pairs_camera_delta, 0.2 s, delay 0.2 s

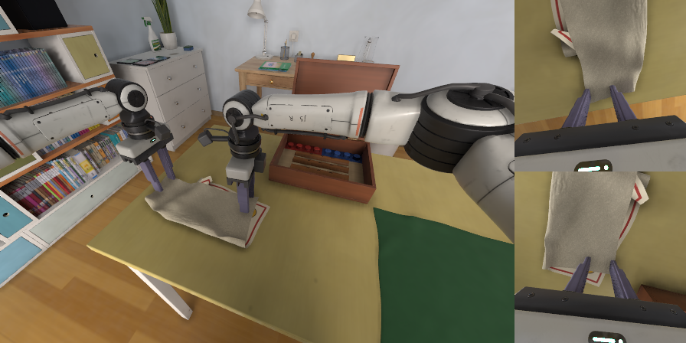R -28 80 532, -1 75 66, 22 -64 74, 44. L -282 29 589, 0 75 67, -38 62 -69, 44. Base. Head 0 42. Camera 432, 0 -74 -67

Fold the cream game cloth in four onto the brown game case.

R: position x=+0 y=+4 z=+3 | L: position x=+0 y=+4 z=+4 | base forward=+0 left=+0 turn_left=+0.0
